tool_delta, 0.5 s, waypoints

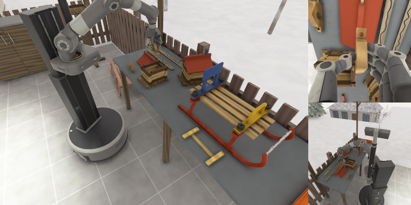R -16 660 1372, 3 100 2, 85 -3 53, 17, tips 0 -19 174, 30 22 177, 0 22 177, -30 21 177. Base. Camera 867, -1 69 72, 100 2 0

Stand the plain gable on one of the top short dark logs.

R369480497499499501486t500522490i500486495m500488496r500486495 B500500500
